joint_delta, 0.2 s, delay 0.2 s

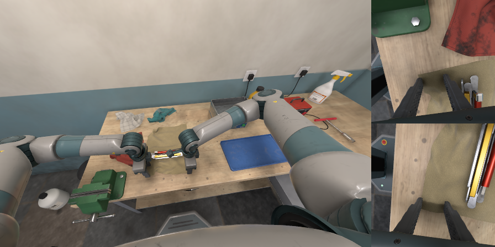R joints 77 24 -110 125 64 -77 17, 402 -65 917, 0 0 -100, 100 0 0, 51. L joints 66 40 -97 128 -118 85 2, 414 154 917, -1 0 -100, 100 1 -1, 49. Torso joints 855. Base. Head -8 48. Camera 134 -10 1578, 66 -9 -75, -14 -99 0

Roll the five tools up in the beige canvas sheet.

R494499497493495503497492 L494499497493493495497494 B500500500
